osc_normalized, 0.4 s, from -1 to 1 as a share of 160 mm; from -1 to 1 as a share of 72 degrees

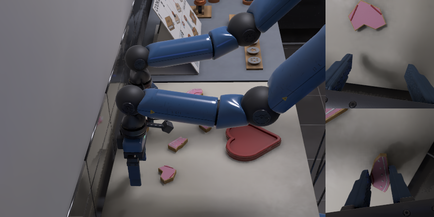R 648 -60 39, 0 0 -100, 87 50 0, 34. L 634 185 57, 0 0 -100, 2 100 0, 94. Base. Camera 421 1297 1014, 10 -82 -56, -100 -8 -6

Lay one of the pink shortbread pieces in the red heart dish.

[-0.388, 0.131, 0.114, 0.003, 0.004, 0.264, 0.31, -0.102, -0.079, 0.013, 0.000, 0.001, -0.348, -1.00, 0.000, 0.000, 0.000]
